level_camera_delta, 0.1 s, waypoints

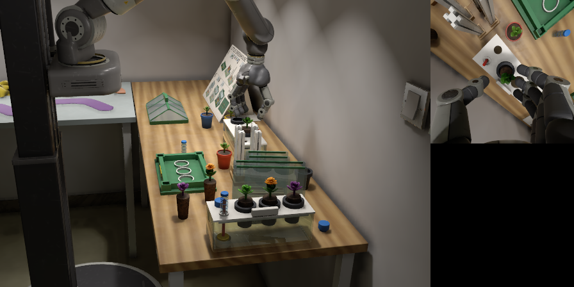R 137 546 1642, -4 100 3, -83 -5 55, 55, tips 0 -40 176, 30 38 178, 0 38 178, -30 37 178. Base. Camera 734, 1 38 93, 100 -2 0

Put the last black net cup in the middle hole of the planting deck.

R508484490500500501501t500499500i500500500m500500500r500500500 B501500500
